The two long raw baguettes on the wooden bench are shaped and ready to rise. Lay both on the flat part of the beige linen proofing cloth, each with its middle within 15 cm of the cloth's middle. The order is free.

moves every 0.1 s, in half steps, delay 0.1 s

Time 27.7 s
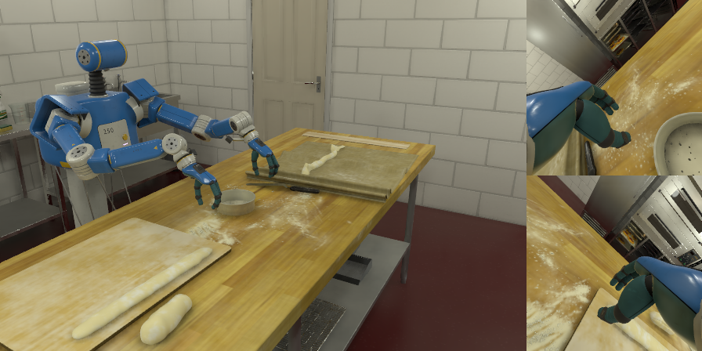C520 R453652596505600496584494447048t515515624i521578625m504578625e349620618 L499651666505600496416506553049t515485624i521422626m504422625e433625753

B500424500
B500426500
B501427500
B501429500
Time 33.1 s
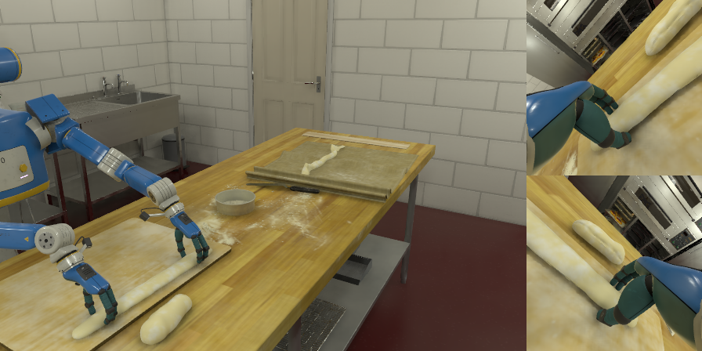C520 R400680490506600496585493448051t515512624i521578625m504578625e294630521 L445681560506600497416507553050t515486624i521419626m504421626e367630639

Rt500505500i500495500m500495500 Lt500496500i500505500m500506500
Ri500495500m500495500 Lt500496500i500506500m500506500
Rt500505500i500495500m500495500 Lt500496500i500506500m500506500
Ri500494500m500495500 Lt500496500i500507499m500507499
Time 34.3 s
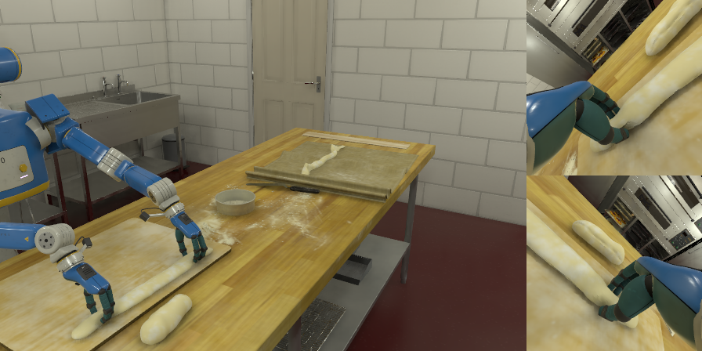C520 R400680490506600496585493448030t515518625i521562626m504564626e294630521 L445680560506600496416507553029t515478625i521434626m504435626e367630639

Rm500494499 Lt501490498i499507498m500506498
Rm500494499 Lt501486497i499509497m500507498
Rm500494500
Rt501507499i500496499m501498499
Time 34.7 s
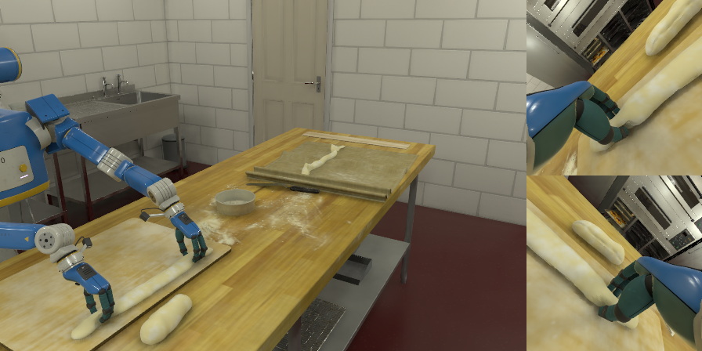C520 R400680490506600496585493448028t515517625i521561626m504560626e294630521 L445681560506600496416507553023t515475624i521437625m504437626e367630639

Rt501512498i500493498m501497498
Rt501515497i500490497m501496497
Rt501513498
hold
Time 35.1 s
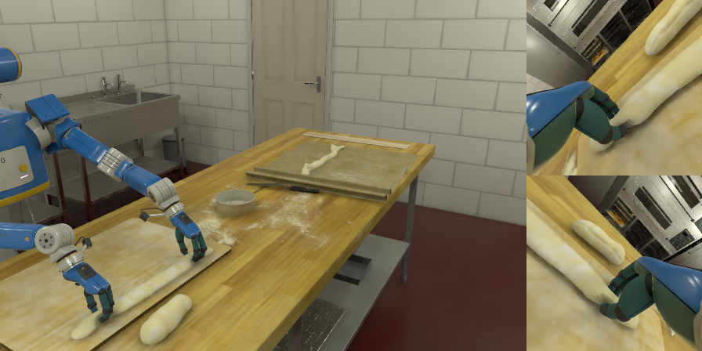C520 R400681490506600496585493447020t515523624i521558625m504559625e294630521 L445681560506600497416507553019t515472623i521439625m504438625e367630639

R500496503m500496499 L497496502
R502488506t500509498 L494488499
R503476510i499494498m500495499 L492476496
R506462515t501509498i499493498 L491462492
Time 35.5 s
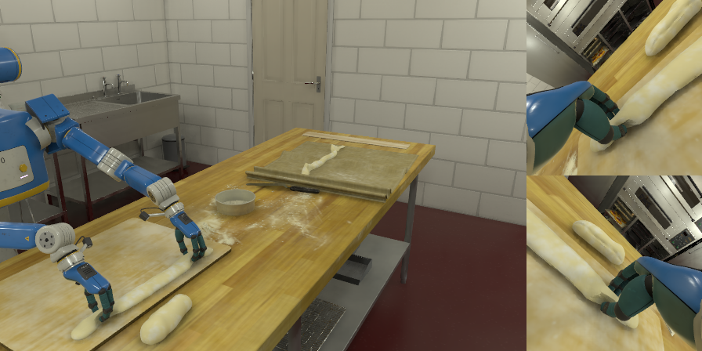C520 R400680490506600496585493447017t515525624i521556625m504559625e294630521 L445680560506600497415507553018t515472623i521439625m504438625e367630639

R510446517 L489448488t501492499i500505499
R514432522499500498500t501509498m500495498 L488432487498502497500
R520420527499498496500 L489420486496502495500i500506499m500504499
R528408531497496492500e522460503 L496408488495504494500t501491498m500505499
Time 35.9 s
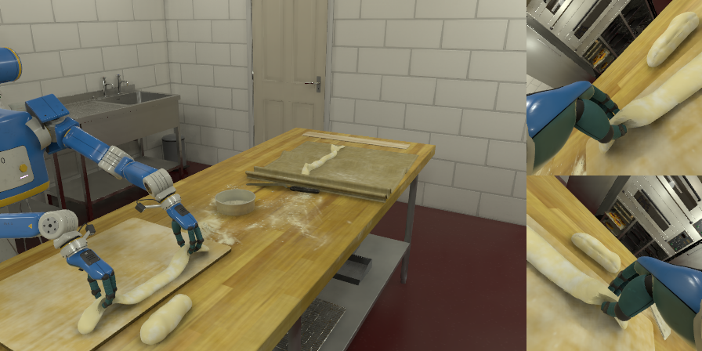C520 R403670493506600496585492448015t515526623i521554625m504557625e295627521 L444670557507600496416508554017t515471624i521440625m504438625e368628639

R535402534496492491500t501509499e525454506 L503402490494504492500i500507498
R540396533494492489500 L508396494493504490500t501491498m501505499
R541396532493492488500i500494499m500496499 L509396496491504492500t501491498m501505498
R541396532493492488500t501509498i500493498m500495498 L512396496490506490500i499506498
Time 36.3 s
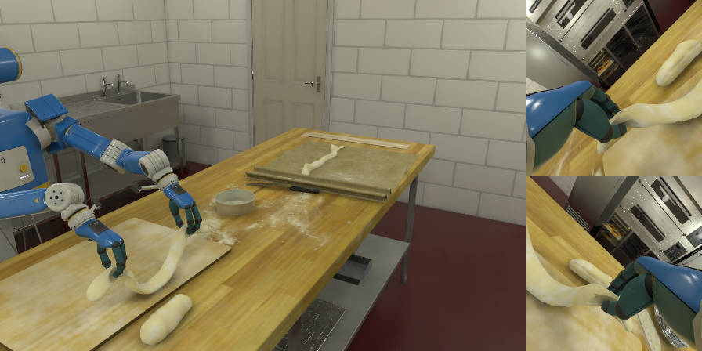C520 R410652499513599494586486452013t515528624i521554625m504557625e299619521 L445652554512599492418515555014t515470624i521442625m504440626e370623639

R540396533493490488500t501510498m500494499 L509396496492506489500t501491498
R538394531493490488500i500493498 L508396494492506489500
R536396531493490488500 L508394497492506489500
R532394526494490485500t501511498i499493498m500494498 L509394498490508487500t501491498m500504499e506452501
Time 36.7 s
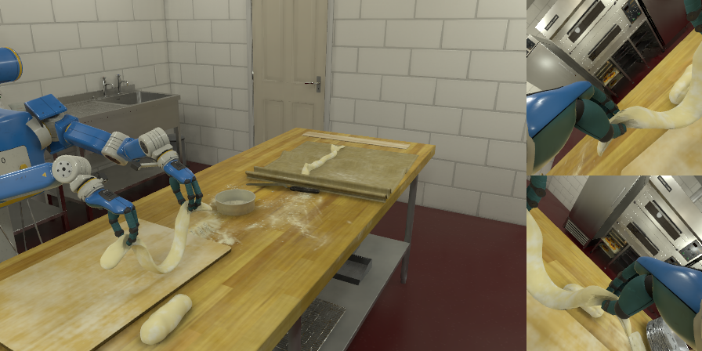C520 R419632505521597490588477458010t515528624i521553625m504555626e305611525 L448633553519597486422523557013t515469624i521442625m504441625e372615639

R525398524494490485500i499492498 L508398501489508486500e508454504
R518410517494490485500 L505410504490508487500
R508428511493492488500t501512497i499492497m501494497 L501428504490508490500i500506498m500505498
R501458504497494492500i499492497m501494498 L497458502
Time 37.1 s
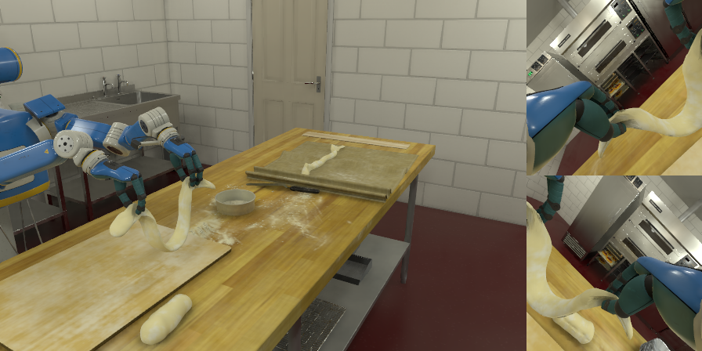C520 R425614508531594488588467466008t515529624i521551626m504554626e309602529 L450614552526594479427534560012t515468624i521442625m504442625e374607640

L497482502t501491497
Rm500494498 Lt501491498
hold
Rt501513497i500493497
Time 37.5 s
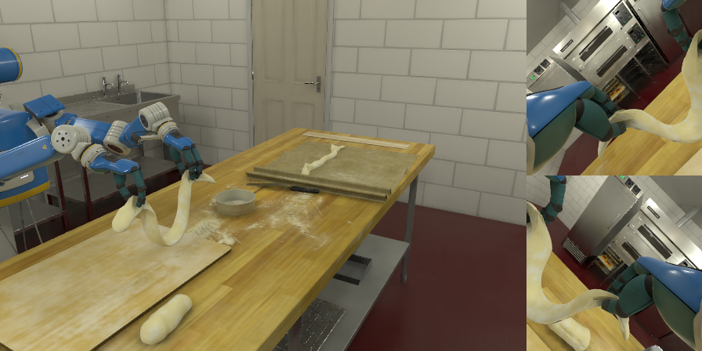C520 R426611508533594488588465467007t515529624i521550625m504552626e309600529 L451611552527593476429536560011t515468624i521443625m504442625e374606641

Li500506499
Ri500493497
R491492502 L494494505t501491497i500507498
Rm500494498 Lm500505499
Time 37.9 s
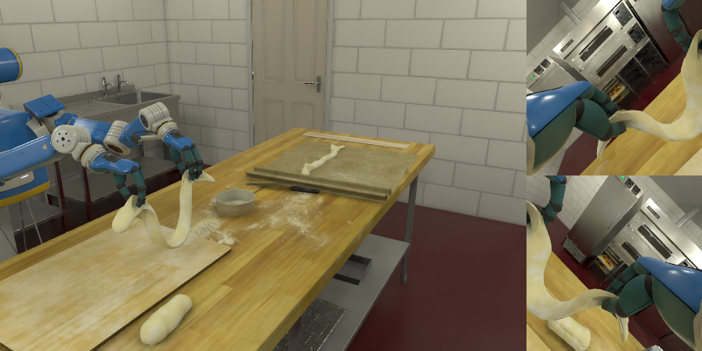C520 R426611508533594488588465467006t515529624i522550625m504552626e309601529 L451611552527593476429536560010t515468624i521444625m504443625e374606641

hold
Ri498493498 L494494502t501490498i499506498
R495496504t501513497m501494497
Ri499492497
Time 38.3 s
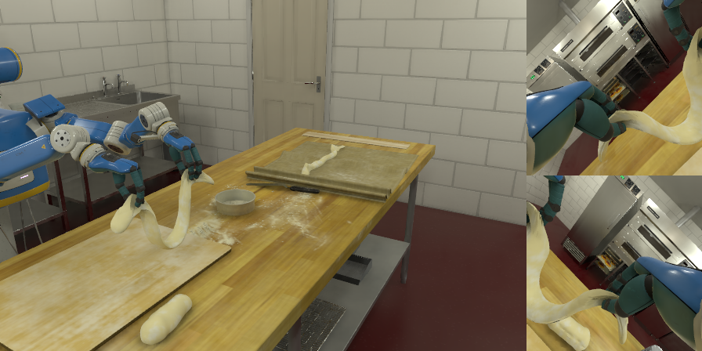C520 R425611508533594488588465467006t515530624i521550626m504551626e308601528 L450611552527593476428536560009t515468624i521444625m504444626e374606641

Rt501514497i500491497m501494497 Lt501489497i499507498m500505498
Rm500494497 B500502500
Ri499493497m500493497 B500506500
Rt501515496 B500511500
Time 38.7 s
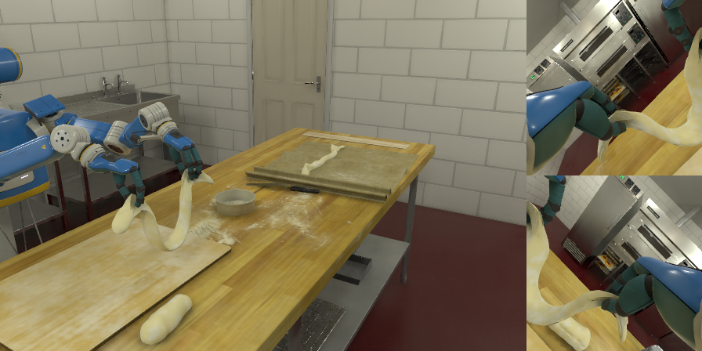C520 R425611508533594488588465467005t515529625i522548625m504551626e308601528 L450611552527593476429536560008t515467624i521445625m504444626e374606641

Rt501515496 Li500507497 B500515500
B500518500
B500523500
B500527500
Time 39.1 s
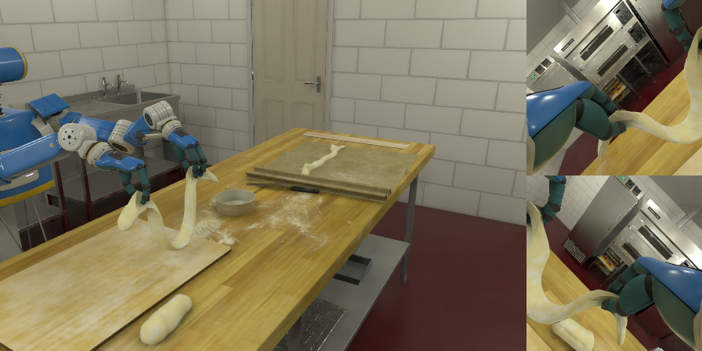C520 R428611514533594488588465467005t515529625i522548625m504550626e311601533 L453611558527593477428536560007t515467624i521446625m504444625e377606646

Li499506498 B500530500
B500534500
B500538500
B500542500
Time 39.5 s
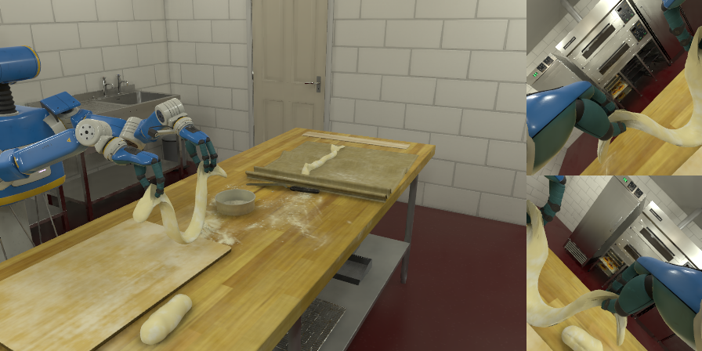C520 R435611525533594488588465467004t515529625i522548625m504550626e317601544 L460611569527593477429536560007t515467624i521446625m504445625e383606657

B500545500
B500549500
B500552500
B500556500
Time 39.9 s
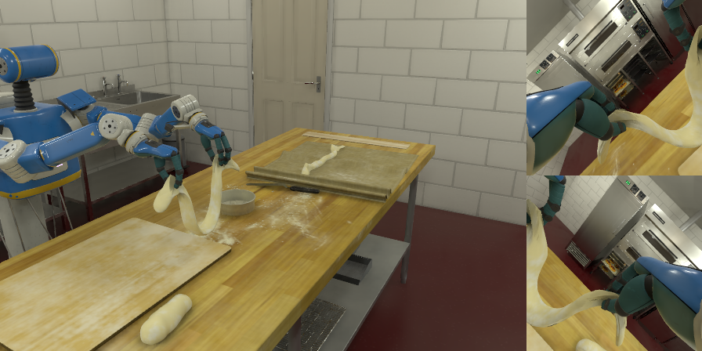C520 R445611542533594488588465467004t515529625i522548625m504550626e327601560 L470611586527593477428536560007t515467624i521446625m504445625e393606673

B500559500
B500561500
B500563500
B501567500
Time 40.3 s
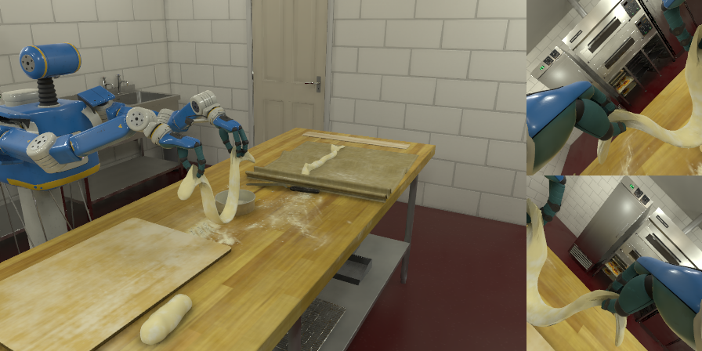C520 R457611563533594488588465467004t515529625i522548625m504550626e339601581 L482611607527593476428536560007t515467624i521446625m504445625e405606693

B501570500
B500571500
B500572500
B500574500
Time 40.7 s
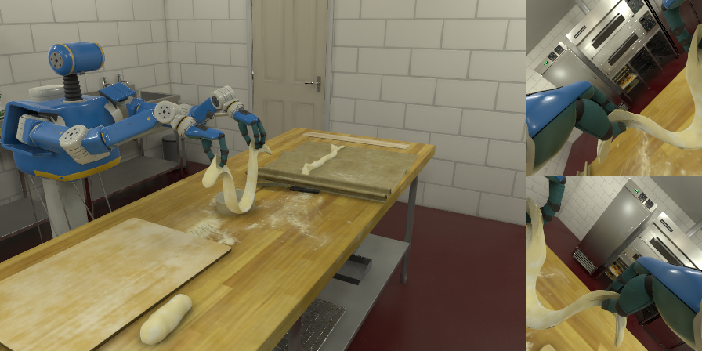C520 R472611588533594488588465467004t515529625i522548625m504550626e353601605 L497611632527593476428536560007t515467624i521446625m504445625e419606718

B500575500
B500577500
B500578500
B500579500
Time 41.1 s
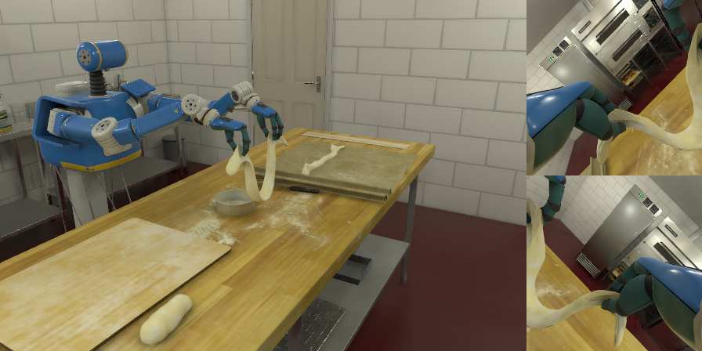C520 R487611615533594488588465467004t515529625i522548625m504549626e369601632 L512611659527593476429536560007t515467624i521446625m504445625e435606745

B500580500
B500581500
B500581500
B501580500
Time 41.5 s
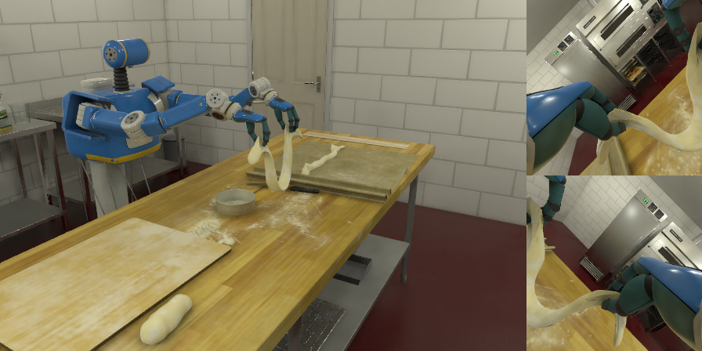C520 R504611643533594488588465467004t515529625i522548625m504549626e385601660 L529611687527593476429536560006t515467624i521446625m504445625e451606773

B501580500
B500580500
B500579500
B500578500
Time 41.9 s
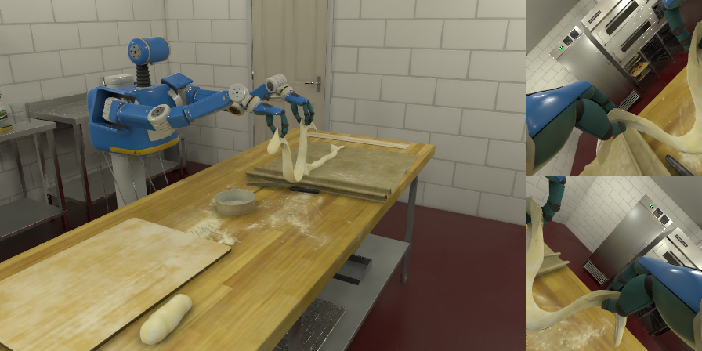C520 R521611672533594488588465467004t515530625i522548625m504549626e402601689 L546611716527593476428536560006t515467624i521446625m504445625e468606802

B500576500
Li500506498 B500574500
B500573500
Lm501504498 B500571500
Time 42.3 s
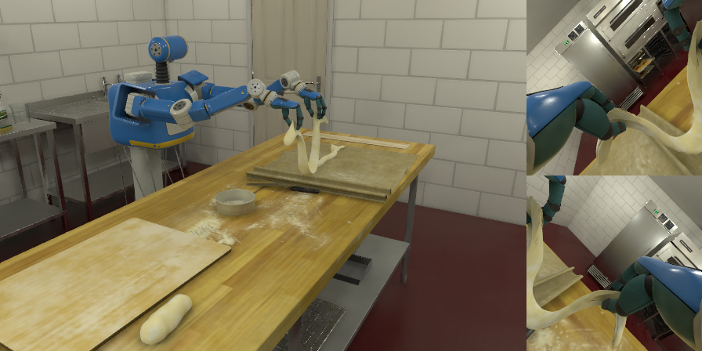C520 R537611700533594488588465467004t515530625i522548625m504549626e418601716 L562611744527593476428536560006t515467624i521446625m504445625e484606829

B500571500
Lt501489497 B500569500
B500567500
B500562500
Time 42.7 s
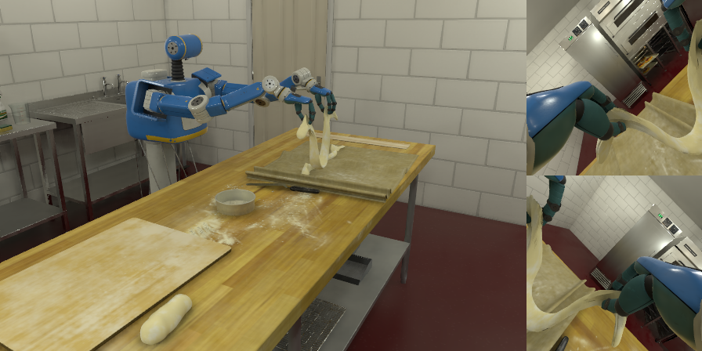C520 R551611724533594488588465467004t515530625i522548625m504549626e433601742 L577611768527593476429536560006t515467624i521447625m505445625e499606854

B501561500
B501558500
B500554500
B500550500
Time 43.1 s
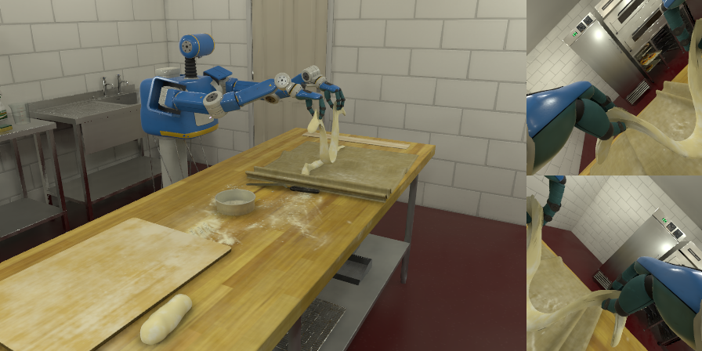C520 R564611746533594488588465467004t515530625i522548625m504549626e446601763 L590611790527593476428536560006t515466624i521447625m505445625e512606876

B500548500
B500545500
B500542500
B500537500
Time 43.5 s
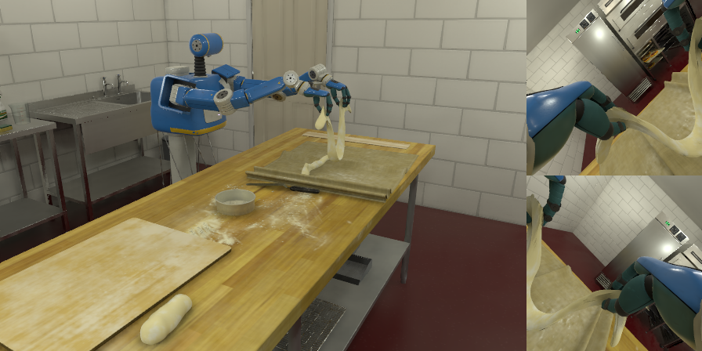C520 R574611763533594488588465467004t515530625i522548625m504549626e456601781 L599611807527593476429536560006t516466624i521447625m505445625e522606894

B500533500
L493494498502500499500 B500530500
B500526500
B500521500
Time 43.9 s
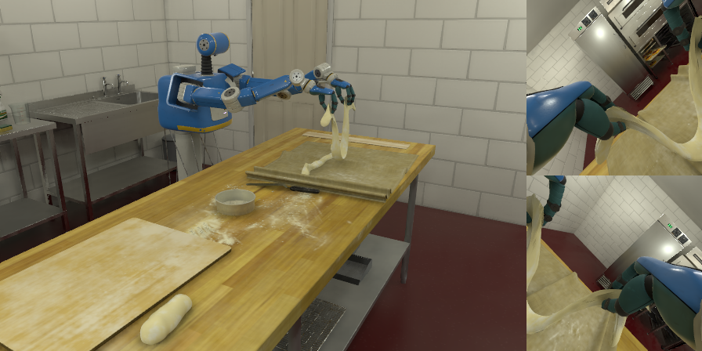C520 R581611775533594488588465467004t515530625i522548625m504549626e463601793 L606611819527593477429536560005t516466624i521447625m505445625e529606906

B500517500
B500513500
B500509500
B500505500
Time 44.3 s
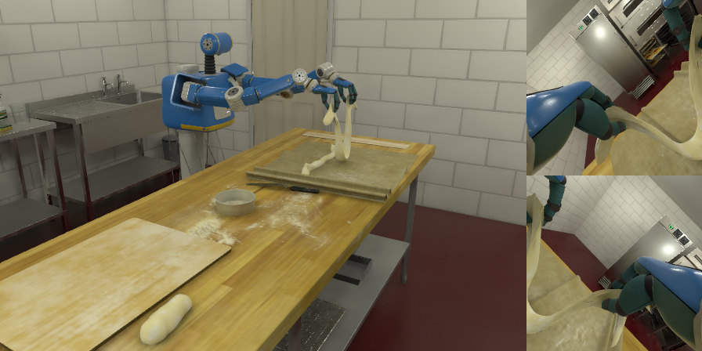C520 R584611780533594488588465467003t515530625i522548625m504549626e467601800 L609611824527593477429536560005t516466624i521447625m505445625e533606912

hold
hold
hold
hold
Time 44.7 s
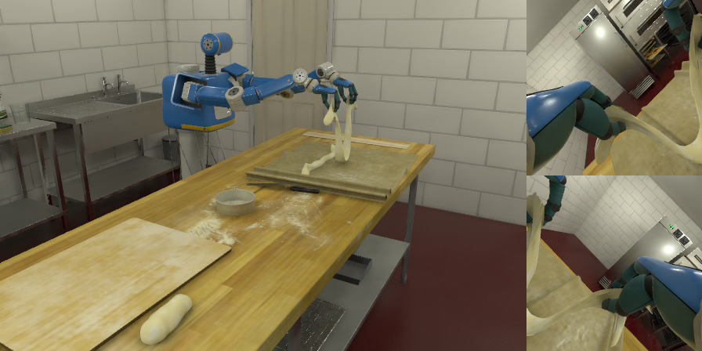C520 R584611781533594488588465467003t515530625i522548625m504549626e467601801 L610611825527593477429536560005t516466624i521447625m505445625e533605913

hold
hold
hold
R494522495501500504500 L504522512502500503500
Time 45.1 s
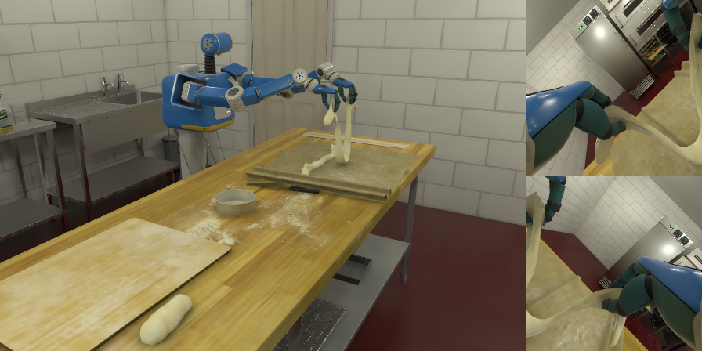C520 R584611781533594488588465467003t515530625i522548625m504549626e467601801 L610611825527593477429536560005t516466624i521447625m505445625e533606913

R490550487503500508500 L514550522505500506500
R489580478504500512500 L525580534507500510500
R491588474504500512500 L529588538510500510500
R486592468503500510500 L530592543509500508500
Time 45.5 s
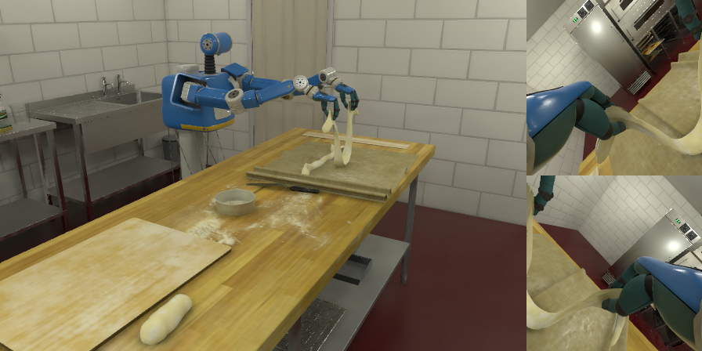C520 R583622778528596490590470467003t515530625i522548625m504549626e468604801 L613622829523595480427530562005t516466624i521447625m505445625e534608914

R478590464503500508500 L528590547506500508500
R469588458 L528588551
R464586452501500502500 L528588554
R463588448 L526588555
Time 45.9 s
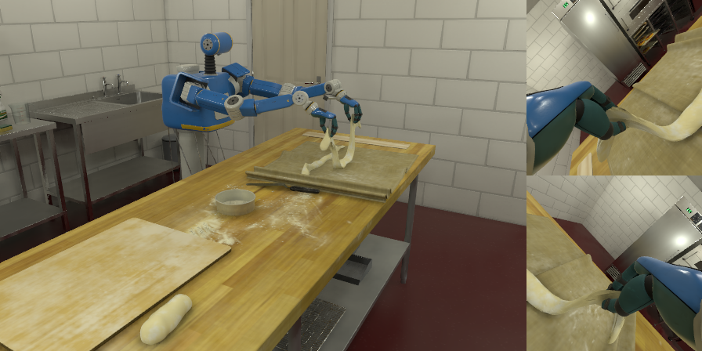C520 R579641770523597492591475466003t515530625i522548625m504549626e466611800 L619641838518597484426524563005t516466624i521447625m505445625e534615917

R466588448 L526588555
R470592457 L524592549
R476594468499500498500 L518596537500500497500
R485596486496500495500 L503596518496500495500
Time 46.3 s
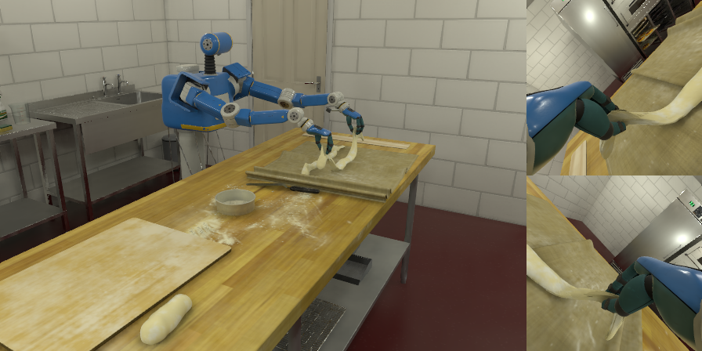C520 R574659760523597492591475466003t515530625i521547625m504549626e461620797 L625659848518597484426524563005t516466624i521447625m505445625e534623923

R495592504497500492500 L493590500495500494500
R502574516497500492500 L487574490495500494500
R504560519 L488558487496500495500m500504499
R504544515498500497500 L489544488498500497500
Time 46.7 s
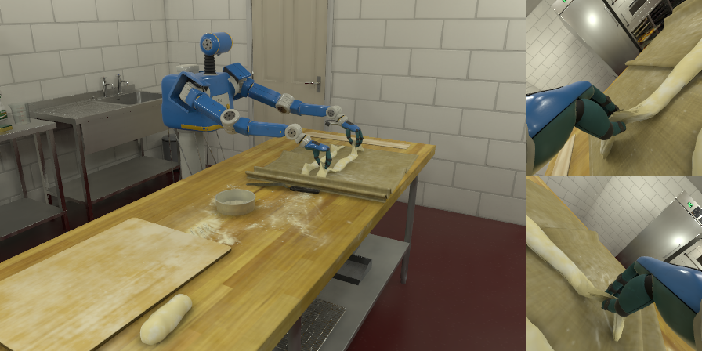C520 R574675760528596490590471467003t515529625i521547625m504549626e460629800 L625675848522596481427529562005t515466624i521447625m505446625e531631922

R504536512498500497500 L490536490498500497500
R500524507 L492522493i499506498
hold
hold
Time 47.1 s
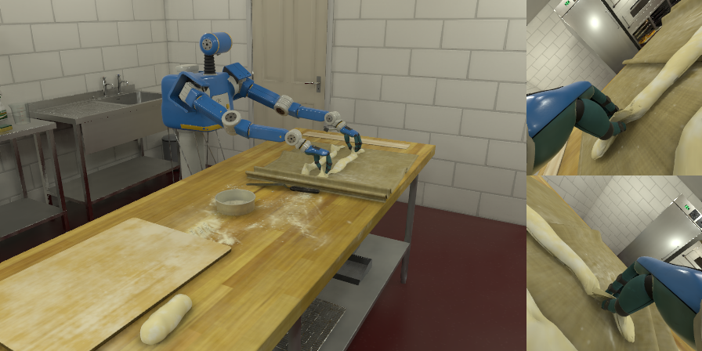C520 R575680762530595489589468467003t515530625i521547625m504549626e462631803 L624681846524595479428532561005t516466624i520447625m505447625e530633920

hold
Rt501512496i499496498m500498498 L496504498t500491498i500504499m500501499
Rt501502499i500510502m500510501 Lt500502499i501492500m499490500
Rt501490499i500525502m500520500 Lt499514500i501480500m499479500
Rt500486500i500526501m501523500 Lt499518500i501478500m500483500
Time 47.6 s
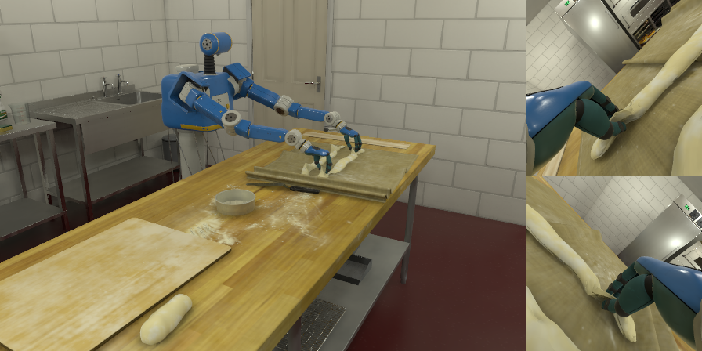C520 R575681762530595489589468467005t515530625i521549625m504552626e462631803 L624681846524595479427532561007t516467624i520445625m504445625e529633920

Rt500486500i500525499m500515499 Li500478500m500484500
Ri499517497m500511499 Lt500509500i500490500
Rt500494500i500506499 Lt501507500i500497500m500495500
Rt500494500i500500501 Li500501500
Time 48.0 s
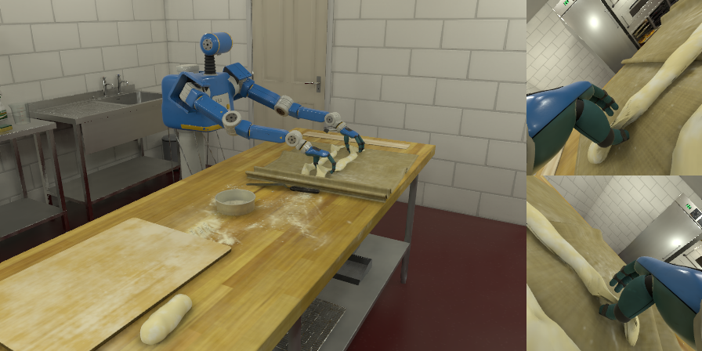C520 R575682762529595489589469467042t515519624i521579625m504574625e462631803 L624682846524595480427531561045t515482624i521420625m504423625e529633920

Lt501506500i500502500
Rt500495500
R494488502i500499500 L495488504
R494474502t500495501 L494474505
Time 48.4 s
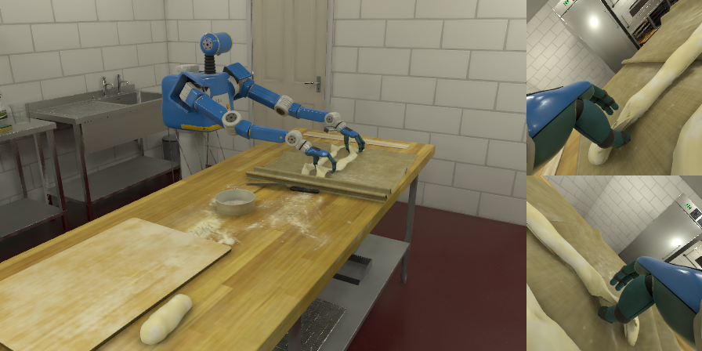C520 R575682762529595489589469467047t515517624i521579626m504578625e462631803 L624682846524595480427531561048t515484624i521422625m504422625e529633920

R494454505t500498501e487488480 L492454503500500500500t500502500
R492438506t500502500 L490438503t500498500
R483424510 L482424509t500497500
R469412518t500503500 L469414518t500496500e516502551
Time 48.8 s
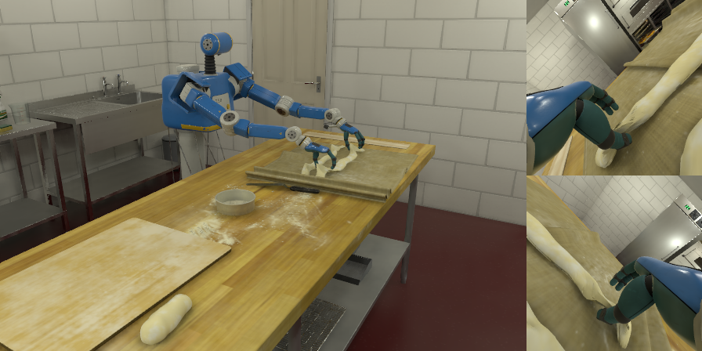C520 R574675762529595489589469467050t515513625i521578625m504578625e459630799 L623675846524595480427531561051t515488624i521422625m504422625e530634924

R452412529 L452414529
R434422539 L434422539
R420438547 L422436546
R416446551 L416446548
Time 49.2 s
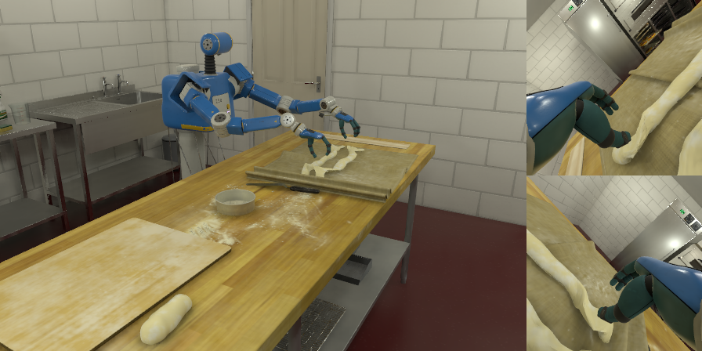C520 R566659767529595489589468467047t515515625i521578625m504578625e448630789 L615660851524595480427531561048t516484624i521422625m504422625e532637937

R419452548 L419452545
R430458543 L428458541
R442466533 L441464534
R455472526 L455472526
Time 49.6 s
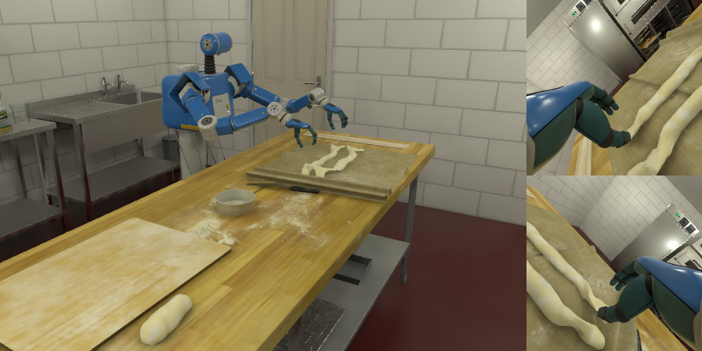C520 R551650776530595488589468467047t515516625i521578625m504578625e434632782 L600650860524595480428532561047t516484624i521422625m504422625e530642951

R469480518 L469482518
L484490509
hold
hold
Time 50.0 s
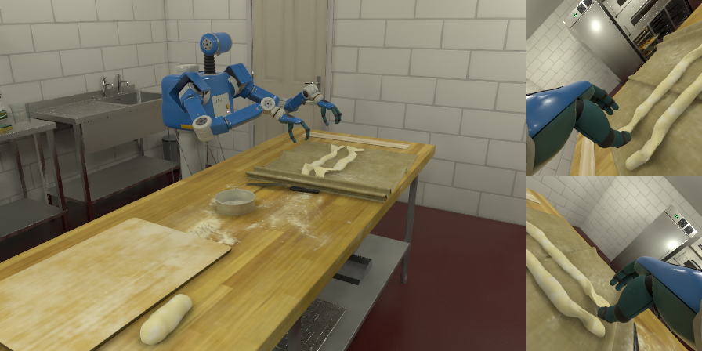C520 R545646779529595489589468467047t515516625i521578625m504578625e429632781 L593646863524595480427531561047t516484624i521422625m504422625e529643955

hold
hold
R497496502
Re502494499 L500498500
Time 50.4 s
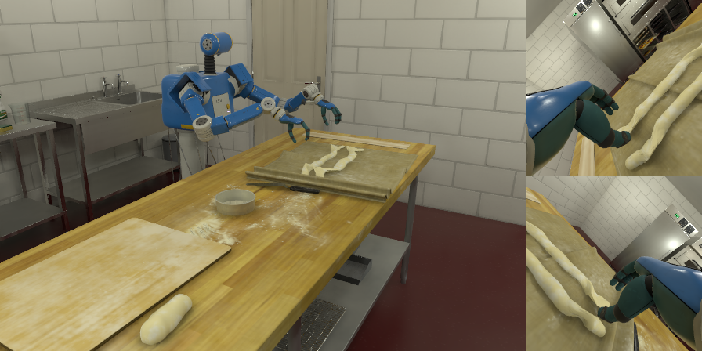C520 R545646779529595489589469467047t515516625i521578625m504578625e429632781 L594646863523595480427531561047t516484624i521422625m504422625e529643955

L502498499
hold
hold
hold
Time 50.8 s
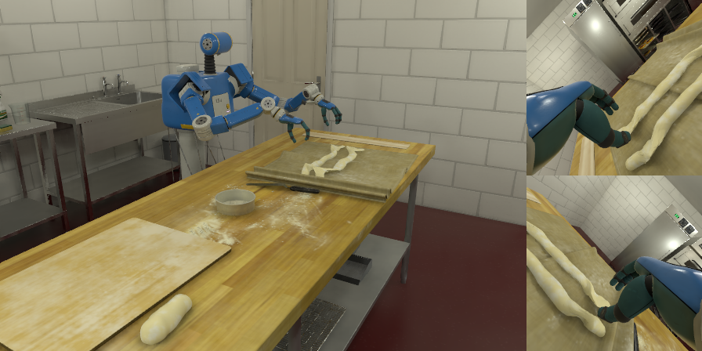C520 R545646779529595489589469467047t515516625i521578625m504578625e429631780 L594646863523595480427531561047t516484624i521422625m504422625e529642955

hold
hold
hold
hold
